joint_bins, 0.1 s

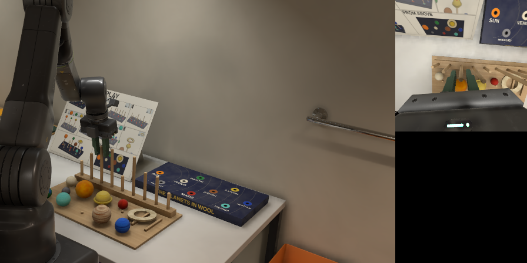R joints -33 48 85 -7 38 30, 575 235 141, 17 2 -98, 14 -99 0, 23. Torso joints 534. Base. Camera -483 -713 731, 82 46 -34, 51 -86 7

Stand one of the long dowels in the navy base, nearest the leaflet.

128 128 128 128 128 128 1 128 128 128 128
